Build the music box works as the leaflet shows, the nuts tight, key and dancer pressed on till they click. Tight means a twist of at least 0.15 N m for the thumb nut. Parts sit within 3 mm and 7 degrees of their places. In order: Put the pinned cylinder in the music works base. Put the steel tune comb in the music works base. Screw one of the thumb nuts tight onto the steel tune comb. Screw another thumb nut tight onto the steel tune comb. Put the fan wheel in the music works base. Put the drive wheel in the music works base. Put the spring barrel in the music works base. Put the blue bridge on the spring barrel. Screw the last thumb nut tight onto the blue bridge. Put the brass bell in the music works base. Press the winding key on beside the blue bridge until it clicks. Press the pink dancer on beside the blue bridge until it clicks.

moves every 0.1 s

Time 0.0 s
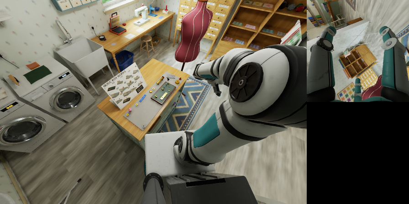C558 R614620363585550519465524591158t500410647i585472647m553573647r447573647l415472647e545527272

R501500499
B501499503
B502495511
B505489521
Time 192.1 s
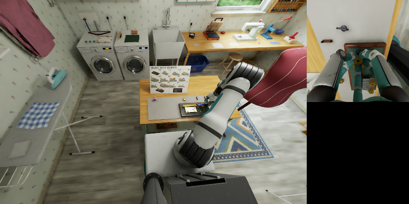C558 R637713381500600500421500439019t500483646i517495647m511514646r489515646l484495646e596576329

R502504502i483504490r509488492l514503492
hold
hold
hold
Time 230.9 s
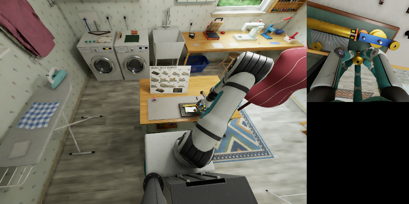C558 R617710365500600500581500441028t500478647i520493646m513518647r486518646l479493647e588562324

R505507497
R503505500499499500500
hold
hold
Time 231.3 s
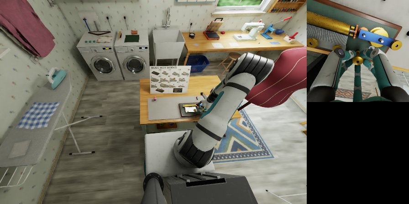C558 R618712364500600500582500443028t500478647i520493646m513518646r486518646l479493647e589563324

hold
hold
R500504502
R500507502
R500507502i486503493m489488493r511488492l517505491
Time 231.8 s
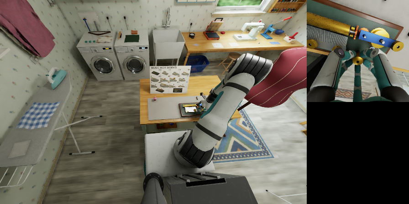C558 R617713364500600500582500443028t500478647i520493646m513518646r486518646l479493647e589564325

R501506502
R501506502
R501505501
R501504501
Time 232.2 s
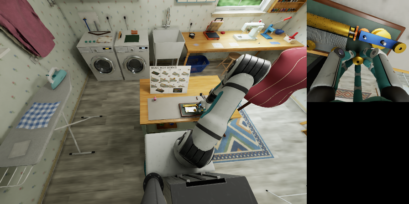C558 R617715364500600500582500443028t500478647i520493646m513518647r487518646l479493647e590565326

hold
hold
hold
R501505501
R501509501
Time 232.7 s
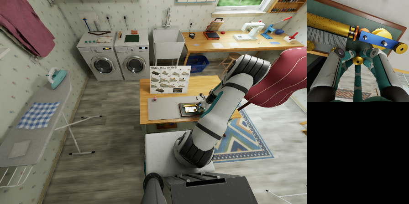C558 R617716364500600500582500443028t500478647i520493646m513518647r487518646l479493647e590566326

R502510502
R502509502
R501507501
R501505501t500509496i490503495m491491494r507490494l513503493
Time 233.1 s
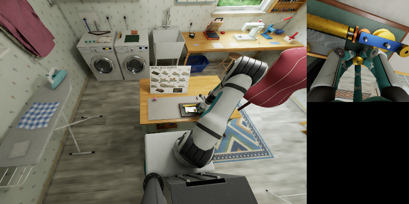C558 R618719364500600500582500443028t500478647i520493646m513518647r487518646l479494647e591568327

Rt500503498i496501498m497497498r503497498l505501498
Rt500499500i501500500m500501500r500501500l499500500
hold
Rt500499500m500501500r500501500l499500500
Rt500499500i501499500
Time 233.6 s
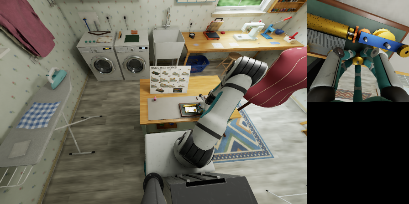C558 R618719364500600500582500443033t500476647i522492646m514520648r486520647l477493647e591568327

Rt500497500i503499500m502502500r498502500l497499500
Rt500496500i504498500m502503500r498503500l497498500
Rt500498500i502499500l497499500
Rt500499500i501500500r499501500
Rm500500499l499500499
hold
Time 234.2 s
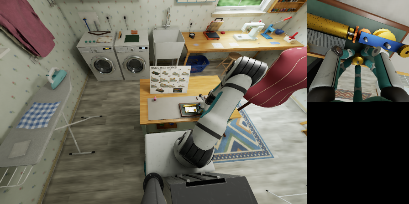C558 R618719364500600500582500443039t500473647i525491646m516522647r484522647l474492647e591568327

Rm500499499l500500499
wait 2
R501498501
R502491502
R508479507500498500500
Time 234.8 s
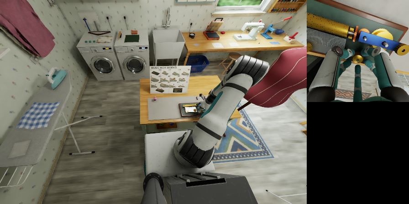C558 R618716365500600500583500444038t500473647i525491646m516522646r484522647l474492646e591567326

R517470513500494500500
R530476523500489500500i501500500
R543487533500485500500
R549497537500483500500
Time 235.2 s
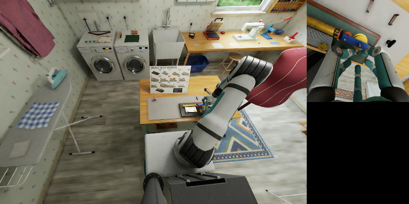C558 R632707376500600500591500459038t500473647i526491646m516522646r484522647l474492646e592567325

R549501538500482500500
R548506537500482500500
R546511535500483500500
R536519527500487500500
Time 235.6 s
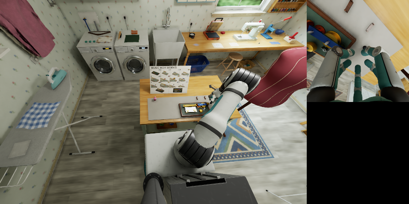C558 R651710390499600499599501484038t500473647i526491646m516522646r484522647l474492646e600584330

R523524518501491499500
R512522510501496499500
R505517505
R503510503
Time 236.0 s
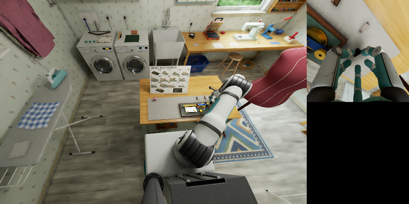C558 R655718393500600500599500490038t500473647i526491646m516522646r484522647l474492646e603597332

R502505502
hold
hold
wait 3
R501503502
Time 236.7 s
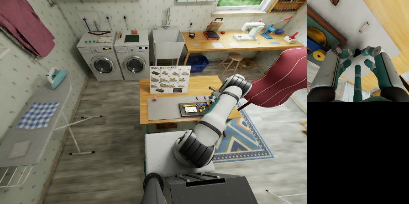C558 R656718393500600500599500490038t500473647i526491646m516522646r484522647l474492646e603597332

R501503503
hold
R502502502
hold
R502503501
R501509501
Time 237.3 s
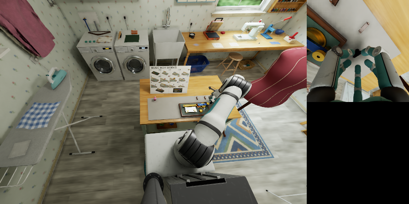C558 R656718393500600500599500490038t500473647i526491646m516522646r484522647l474492646e603598332

R501517501500499500500
R501521501
R502521501t500502500i499501500m499499500r502498500l501500500
R502518502t500505500i496502500m497496500r504495500l504501500
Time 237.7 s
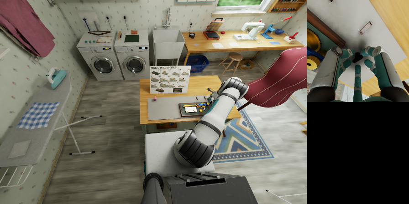C558 R656725393500600500600500490038t500473647i526492646m516522646r484522647l474492646e604603333

R501514502t500505500
R501508502t500505500i495501500m497496500r504495499l504501500
R502505502t500505500i495501500m497496500r504495499l504501500
R502503502t500505500i495501500m497496500r503495500l504501500
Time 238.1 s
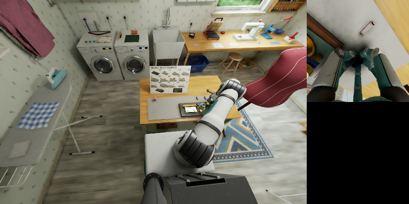C558 R655729393500600500600500490025t500480647i521493647m513517647r488516647l478493646e604606333

Rt500505500i495502500m497496500r503496500l504501500
Rt500506500i495502500m497496500r503496500l505501500
Rt500506500i495502500m497496500r503496500l505501500
Rt500506499i495502500m497496500r500499500l505502500
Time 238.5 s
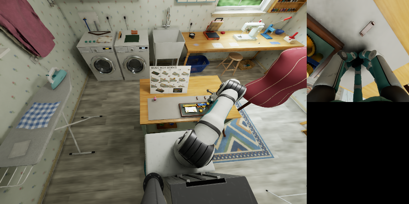C558 R655729393500600500600500490016t500484648i516495647m509513647r491513647l483494647e604606333

Rt500501499i497501500l505502500
Rt500505497i495501497m497495497r504494496l504502497
Rt500509495i490503494m494491493r508489493l509503494
R502501501t500513493i485505490m491487489r511485489l514505490
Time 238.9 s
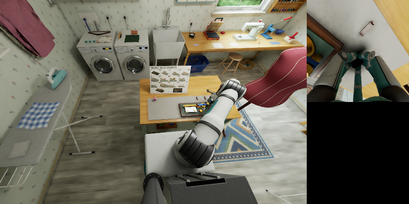C558 R656729393500600500600500490014t500486647i514495647m508512647r491512647l485495646e604606333

R501496501m491487490
R501489502l513505492
R500473502i488505492m491488492r509486491
R495459499500499500500
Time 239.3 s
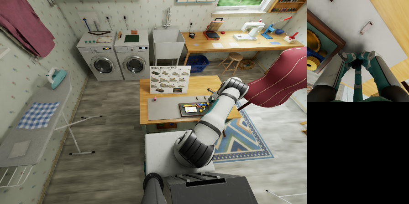C558 R655722393500600500600500490012t500486647i513495646m508511646r492512646l486495646e604600332

R479458492499496500500
R462468484499494500500
R455482482499493501500
R458494482499493501500i489506493r508485491
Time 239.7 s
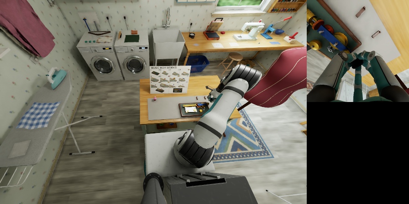C558 R641707387501600500600499498012t500486647i513495646m508511646r492512647l486495646e596577330

R466502486500494501500
R474504489500496501500
R483505493499497501500
R490506497
